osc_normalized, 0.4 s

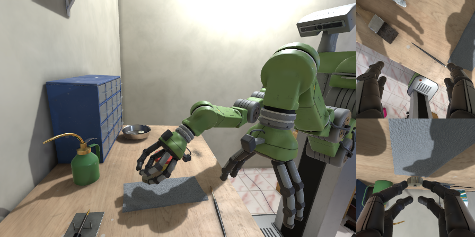R 767 269 69, 72 33 -62, -42 91 0, 27, tips 18 -22 146, 18 21 146, -18 12 144, -18 -13 144. L 524 434 127, 8 4 -100, 46 -89 0, 126, tips 18 74 147, 18 -74 147, -18 -74 147, -18 74 147. Camera 739 729 376, -12 -95 -29, -99 11 5

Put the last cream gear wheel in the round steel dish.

[0.002, -0.022, 0.086, -0.001, 0.002, -0.014, 0.80, 0.000, 0.000, 0.000, 0.000, 0.000, 0.000, 0.000, 0.000, 0.000, 0.000, 0.000, 0.000, 0.000, 0.000, 0.000, 0.000, 0.000, 0.000, -1.00, 0.000, 0.000, 0.000, 0.000, 0.000, 0.000, 0.000, 0.000, 0.000, 0.000, 0.000, 0.000]
